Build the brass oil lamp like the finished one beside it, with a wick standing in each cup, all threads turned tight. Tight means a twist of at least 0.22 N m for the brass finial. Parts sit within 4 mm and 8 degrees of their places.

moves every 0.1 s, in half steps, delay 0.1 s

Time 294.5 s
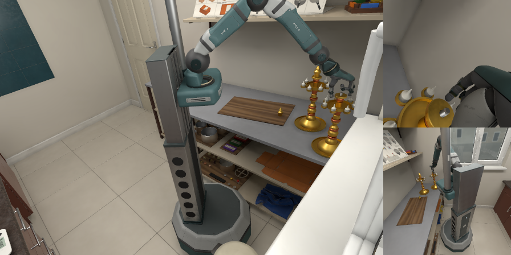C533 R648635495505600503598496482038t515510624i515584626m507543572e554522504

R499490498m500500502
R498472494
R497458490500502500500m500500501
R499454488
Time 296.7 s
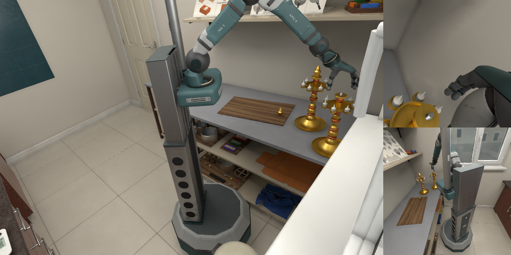C533 R644624495505600503598496482075t515503624i521592626m504594625e547515505

R439498562501490502500t500513500i500490500m500488500
R430500574501488502500t500513500i500488500m500488500
R425500577501486502500t500501500i500499500m499500500
R425502580501486502500t500504500i500497500m500498500
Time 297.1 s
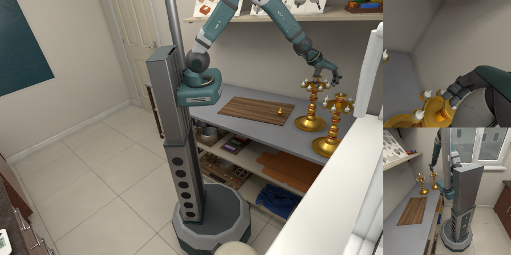C533 R627624512505600503600496492054t515513625i521582625m504582625e539507510

R429506582501484502500i500495500m500495500
R434514586500482503500t500504500i500495500m500495500
R440524591500480503500t500499500i500499500m500499500
R450534594501480502500t500504500i500497500m500499500
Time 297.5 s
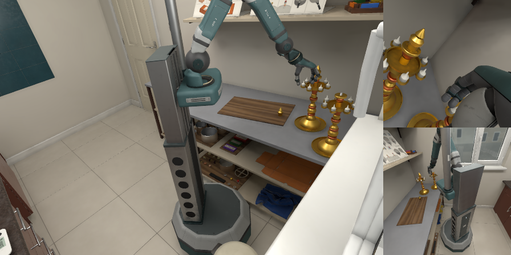C533 R615627527503600504600497504046t515517625i521577626m504578625e534504516

R463544594501480502500t500499500i500499500
R473556592502480503500t500504499i500497499m500498499
R486564589502482503500t500501500i501500500m500498500
R497570587501482502500m500499500
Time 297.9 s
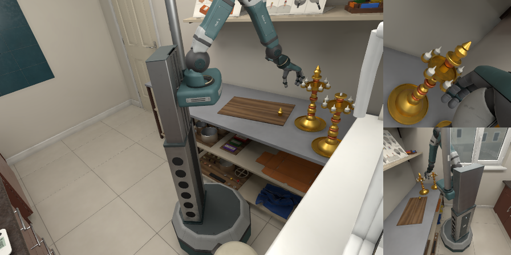C533 R608639546501600505598498518041t515519624i521575625m504576625e540509525

R504576584501484502500t500499500i500501500
R511578579501486502500
R514580577500486500500
R513580575500486500500
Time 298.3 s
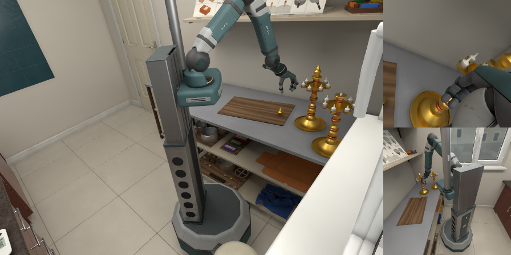C533 R610655563499600505596499529042t515518624i521575625m504576625e551522536

R513578575500488500500
R513578575502488499500
R513574572502488499500
R513568565500490500500
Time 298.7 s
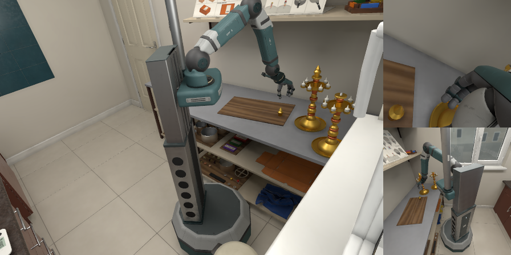C533 R613674580498600504592500539042t515518624i521575625m504576625e558539546

R511554552500492500500
R504538536
R503522520502498499500
R502508509
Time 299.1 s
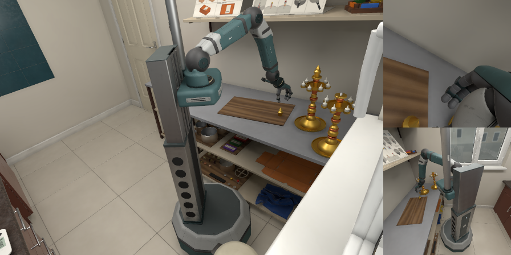C533 R614681586498600505591500542042t515518624i521575625m504576625e560548551

hold
hold
hold
R497514502
R496532505
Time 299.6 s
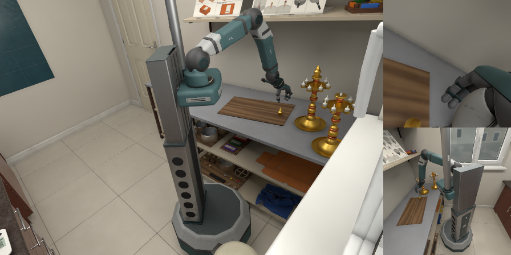C533 R614682587498600505591500542042t515518624i521575625m504576625e560550552

R494554509500498500500
R496570511
R496574508500498500500
R498566504
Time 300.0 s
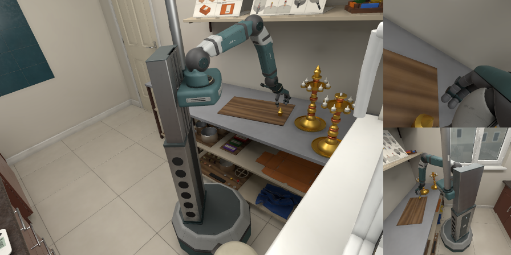C533 R613694589498600505590500543042t515518624i521575625m504576625e562562554

R498550501
R499534498t500505500i500496500m500495500
R499518498
Ri500496500m500495500
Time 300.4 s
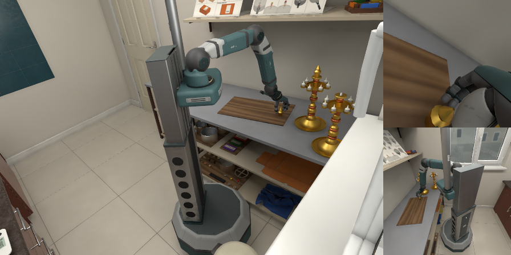C533 R613704589498600505590500544036t515521624i521573625m504572625e563570555

R500500500t500504500i500496500m500495500
Rt500499500i500496500m500495500
Ri500496500m500499500
Rt500504500i500499500
Rt501512498i500497499m500498499
